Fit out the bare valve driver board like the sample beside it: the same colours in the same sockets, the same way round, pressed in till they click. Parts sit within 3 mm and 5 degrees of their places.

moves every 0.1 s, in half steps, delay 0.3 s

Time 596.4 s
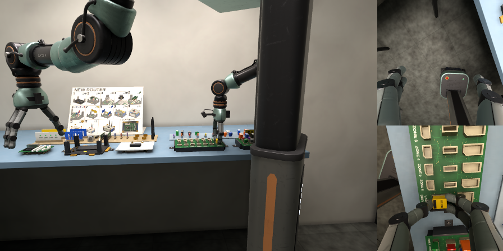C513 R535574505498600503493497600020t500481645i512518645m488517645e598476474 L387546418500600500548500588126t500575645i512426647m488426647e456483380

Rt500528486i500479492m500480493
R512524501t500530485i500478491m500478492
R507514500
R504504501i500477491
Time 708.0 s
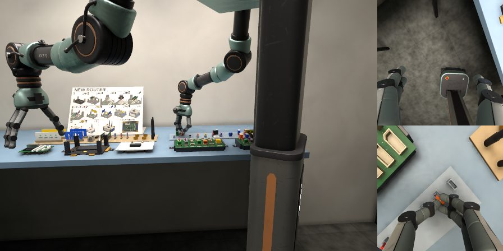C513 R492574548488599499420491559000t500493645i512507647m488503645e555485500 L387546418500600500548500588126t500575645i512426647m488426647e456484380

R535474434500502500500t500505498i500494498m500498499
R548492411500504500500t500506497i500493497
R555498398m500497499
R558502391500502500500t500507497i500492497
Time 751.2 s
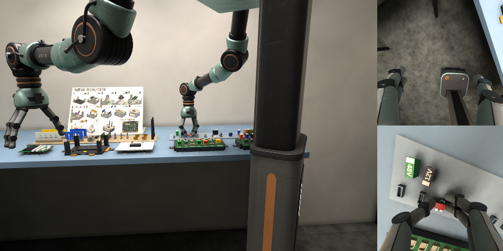C513 R501579550501600494588502547015t500484646i512516647m488516647e550484502 L387546418500600500548500588126t500575645i512426647m488426647e456484380

Rm500494498
Rm500493498
R501498498t500504499
hold
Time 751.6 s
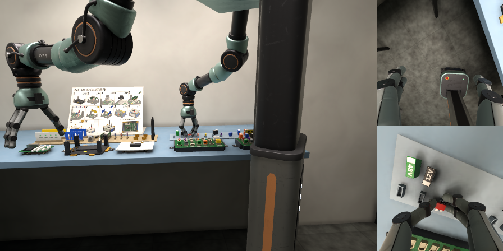C513 R501579550501600494588502547011t500486645i512512645m488516647e550484502 L387546418500600500548500588126t500575645i512426647m488426647e456484380

hold
R501494498
R501492498
R501488498
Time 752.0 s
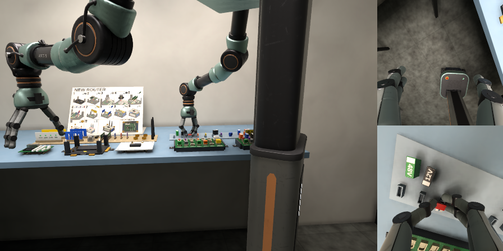C513 R501579550501600494588502547011t500486645i512511645m488516647e550484502 L387546418500600500548500588126t500575645i512426647m488426647e456484380

R502484497
R502476497
R501466498
R501448496499496502500
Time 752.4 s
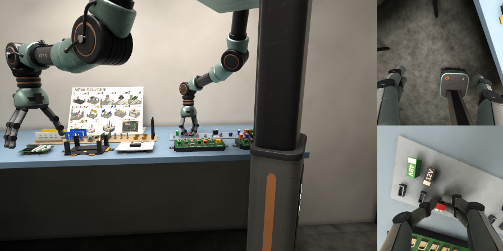C513 R501577550501600494588502547011t500486645i512511645m488516647e552484502 L387546418500600500548500588126t500575645i512426647m488426647e456484380

R500436493498492506500
R498444483495476514500
R493466472490460523500
R488484466489448532500
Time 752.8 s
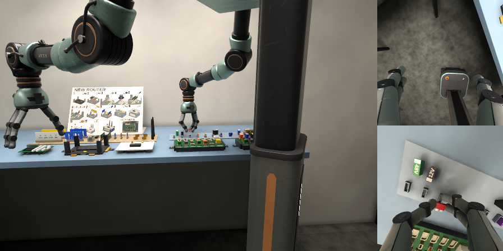C513 R500569550500600494587503548011t500486645i512511645m488516647e558483504 L387546418500600500548500588126t500575645i512426647m488426647e456484380

R487494465489442537500
R488498466494442541500
R491498473500446543500
R493500477506450545500
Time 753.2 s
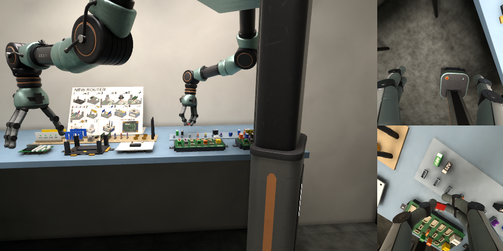C513 R498563544485598485567521571011t500486645i512511645m488516647e567481505 L387546418500600500548500588126t500575645i512426647m488426647e456484380

R495500481510452546500
R497500488516458542500
R496500495521462541500
R499500502526464542500
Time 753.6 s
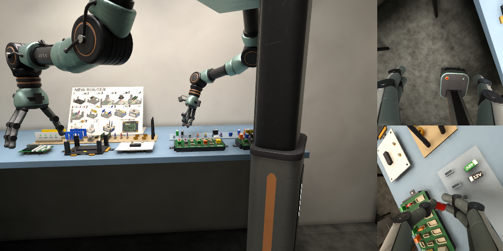C513 R496563538464590476527534590011t500486645i512511645m488516647e573478505 L387546418500600500548500588126t500575645i512426647m488426647e456484380

R502498507530466540500
R509498512533472535500
R512498517536476532500
R517500523540478530500
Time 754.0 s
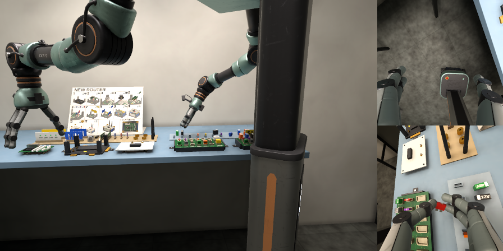C513 R494563538445580477492522597011t500486645i512511645m488516647e578477504 L387546418500600500548500588126t500575645i512426647m488426647e456484380

R519500527542482527500
R521508526537486518500
R519516522532490511500
R510532513520494507500
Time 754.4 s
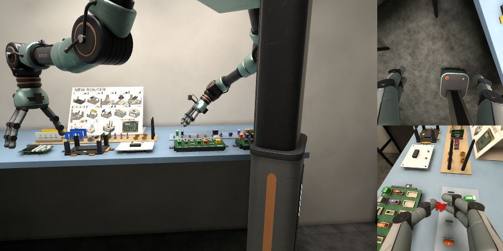C513 R497563543431571486474493596011t500486645i512511645m488516647e582476503 L387546418500600500548500588126t500575645i512426647m488426647e456484380

R504544505
R498538499502500501500
R500524497
hold
